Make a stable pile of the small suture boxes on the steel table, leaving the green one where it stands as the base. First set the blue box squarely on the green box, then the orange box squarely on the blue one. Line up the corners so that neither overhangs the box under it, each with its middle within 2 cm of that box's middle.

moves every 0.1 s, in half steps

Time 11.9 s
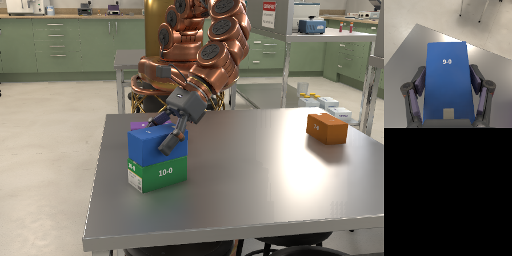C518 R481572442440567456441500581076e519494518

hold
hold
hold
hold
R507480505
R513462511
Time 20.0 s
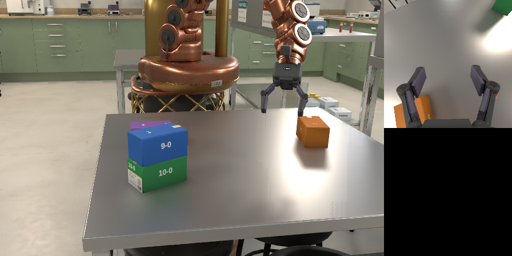C518 R560567492479572433404500529083e546471552

R579508562500474500500
R581508560502474500500
R579510562502474500500e550498549
R568508555502478500500
R555506544502482500500
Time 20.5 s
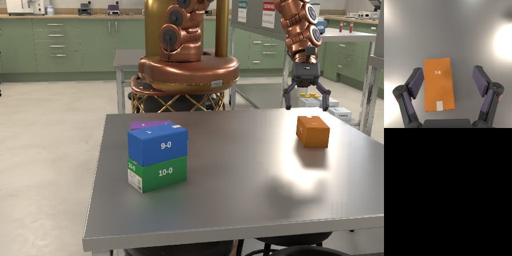C518 R580569507494572431400500508085e559470565

R540504532500486500500
R526502521500490500500
R515500510
hold
hold
hold
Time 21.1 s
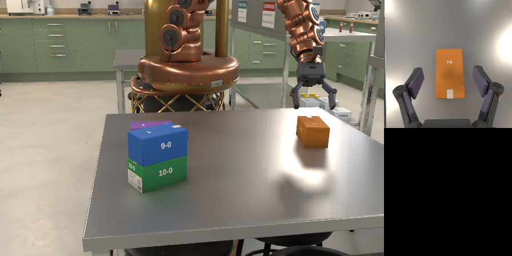C518 R585569511498572431400499502085e562470569

hold
R497526494
R496552486500502498500
R496566484
R498560486
